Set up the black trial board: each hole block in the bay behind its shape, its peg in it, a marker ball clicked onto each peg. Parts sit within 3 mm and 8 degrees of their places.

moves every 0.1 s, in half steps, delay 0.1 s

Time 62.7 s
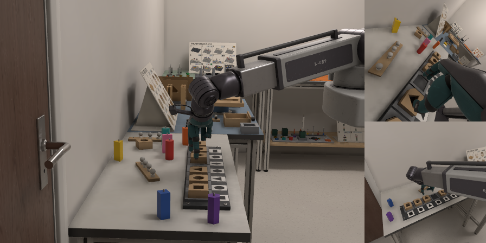C513 R510600613503600499485501599068t515506622i524589623m506589623r492531576l483531567e539545600

R440498615501432502500r500500501l500501502
R441500617501432502500l500500502
R442500619500432504500l500500502
R439500618500432504500
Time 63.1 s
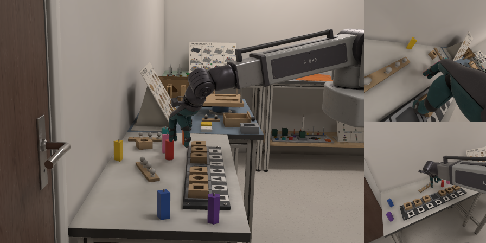C513 R496599641503600500434502575069t515505622i524590623m506590623r492531578l482532570e539544626

R440502620500432504500
R440502620500432504500
R440500620500432504500
R438500621500432504500
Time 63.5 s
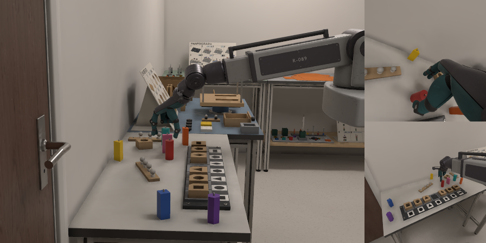C513 R484600663502600500408502539069t515505622i524590623m506590623r492531578l482532570e533545657

R439500622499434503500
R440502620499436503500
R443502612499438503500
R455510586499452503500
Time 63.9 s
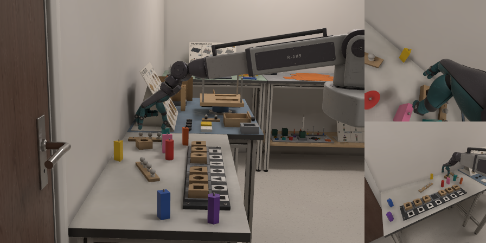C513 R471600688501600500401501489069t515505622i524590623m506590623r492531578l482532570e519546690

R469520557501468502500
R485524529500484500500
R495520509
R500514500500500500500
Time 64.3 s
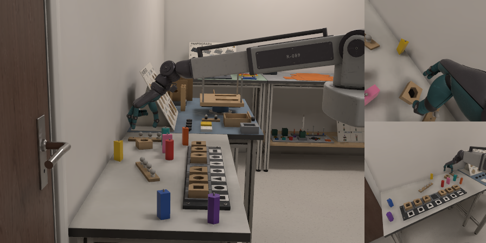C513 R466603699500600500405500468069t515505622i524590623m506590623r492531578l482532570e513550701

R500510500
hold
hold
hold
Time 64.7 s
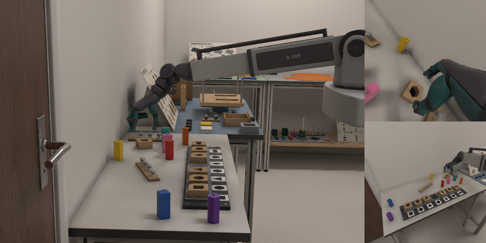C513 R466605698500600500405500469069t515505622i524590623m506590623r492531578l482532570e513551701

hold
hold
R499500498
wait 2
R500518500
R499534498
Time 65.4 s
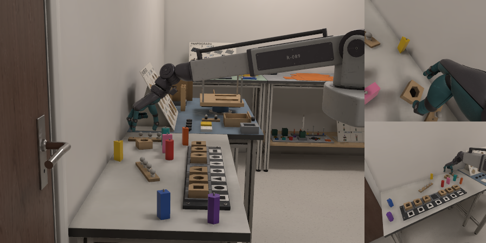C513 R466607698500600500405500469069t515505622i524590623m506590623r492531578l482532570e513552701

R497544499500498500500
R498548501t500502500m500498500
R500540500t500505500i500496500m500495500
R500526500
